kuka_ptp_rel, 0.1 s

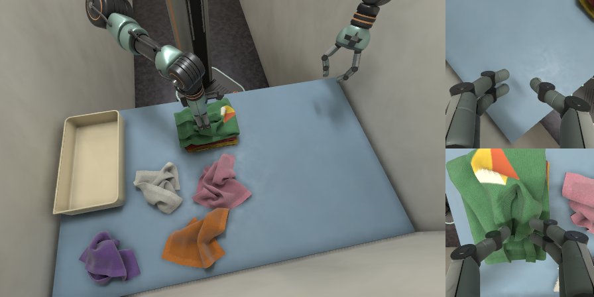R joints 0 43 94 48 -89 40, 431 -442 124, 6 9 -99, 80 -61 -1, 26, tips 0 -22 146, 12 21 147, -12 21 146. L joints 56 -18 31 12 -74 21, 677 -54 207, 14 -42 -90, -98 -17 -8, 29, tips 0 23 145, 12 -22 147, -12 -22 147. Torso joints 810. Base. Camera 743 -688 760, -27 30 -92, 74 67 0

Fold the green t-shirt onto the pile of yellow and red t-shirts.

R: PTP_REL {A1 0.09, A2 -0.72, A3 -1.07, A4 -0.69, A5 0.63, A6 -0.79}
R: GRIP(26.1)
L: PTP_REL {A1 -0.04, A2 -0.01, A3 0.09, A4 -0.02, A5 -0.04, A6 0.01}
L: GRIP(28.3)
